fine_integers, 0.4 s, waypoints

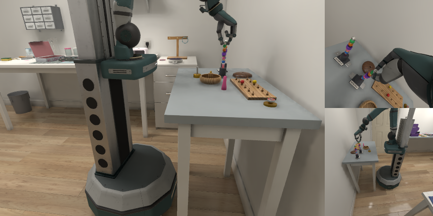R 495 141 967, 0 0 -100, 96 28 0, 5, tips 16 32 124, 15 61 126, 6 45 74. Base. Camera 478 -845 1033, -27 88 -39, 96 28 -3
49531,14108,96732,18866,25108,-15,535,1577,3223,12402,1540,6059,12592,623,4457,7433,0,0,0

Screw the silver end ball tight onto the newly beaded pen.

49524,14091,96750,18861,25130,-1,196,229,3585,12405,2812,5748,12599,622,4455,7421,11,2,2
